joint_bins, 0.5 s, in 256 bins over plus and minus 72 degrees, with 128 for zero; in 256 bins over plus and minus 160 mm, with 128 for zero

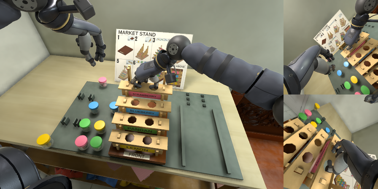R joints 88 0 -86 69 103 -59 -43, 525 176 971, 17 2 -99, -24 97 -2, 18, tips 16 24 107, 17 68 107, 6 45 63, -10 43 56, -22 42 51. L joints 140 78 -106 129 -90 86 -129, 419 302 1139, 0 0 -100, -100 -1 0, 13, tips 14 -33 124, 24 -61 125, 6 -61 125, -10 -40 66, -22 -39 59. Torso joints 661. Base. Head 22 46. Camera 125 31 1374, 64 26 -72, 38 -93 0

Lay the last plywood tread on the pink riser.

128 128 128 128 128 128 128 71 127 122 129 127 135 129 128 127 132 128 126 130 127 128 129 128 128 128 128 128 128 128 35 128 128 128 128 128 128 128 128 128 128 128 128 128 128 128 128 128 128 128 128 128
